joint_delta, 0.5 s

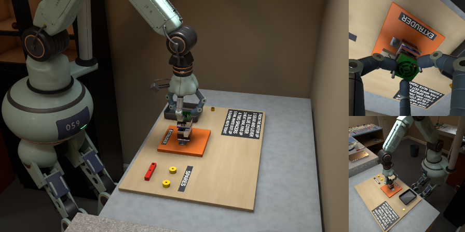R joints -15 27 102 -1 42 -97, 457 138 116, -1 3 -100, -40 92 3, 39, tips 0 -26 133, 26 11 133, -26 11 133. Torso joints 251. Base. Camera 1110 -698 717, -56 67 -49, 78 63 -3

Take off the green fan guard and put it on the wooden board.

R499480495501525500485t500506498i480494489m519493489 B500500500
